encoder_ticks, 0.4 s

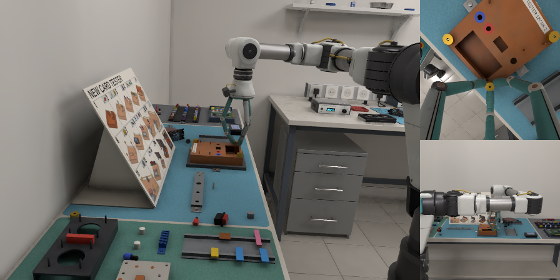R joints 93 104 -86 113 -89 92 -89, 328 -496 50, -1 1 -100, 14 -99 -1, 13, tips 0 -14 198, 11 6 199, -11 6 198. Torso joints 291. Base. Camera 647 548 398, -20 -93 -31, -98 19 6
3109,3231,1065,3335,1041,3094,1035,13,0,-14,198,11,6,199,-11,6,198,291,0,0,2048

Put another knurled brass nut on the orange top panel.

3085,3231,1090,3337,1044,3093,1690,0,0,-8,197,3,2,196,-4,3,196,288,0,0,2048
